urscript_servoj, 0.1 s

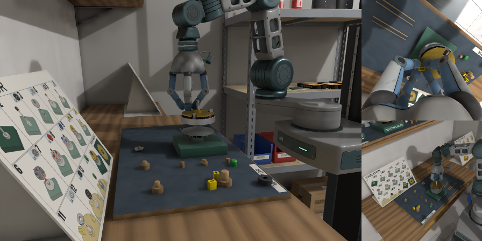R joints 59 -72 6 106 0 68 -59, 480 -60 1007, 1 0 -100, 30 95 1, 16, tips 0 -17 157, 17 0 157, 0 18 157, -18 0 157. Torso joints 573. Base. Camera 693 725 1154, -23 -94 -24, -97 24 -2
servoj([1.0257, -1.2644, 0.1025, 1.8497, -0.0046, 1.1823, -1.0244])
rq_move(230)
set_thumb([0.000, -0.017, 0.157])
set_index([0.017, 0.000, 0.157])
set_middle([0.000, 0.018, 0.157])
set_ring([-0.018, 0.000, 0.157])
set_torso([0.573])
set_base([0.000, 0.000, 0.0000])

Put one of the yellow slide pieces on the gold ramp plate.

servoj([1.0261, -1.2644, 0.1036, 1.8506, -0.0054, 1.1805, -1.0240])
rq_move(254)
set_thumb([0.000, -0.015, 0.156])
set_index([0.015, 0.000, 0.156])
set_middle([0.000, 0.014, 0.156])
set_ring([-0.015, 0.000, 0.156])
set_base([0.000, 0.000, -0.0003])
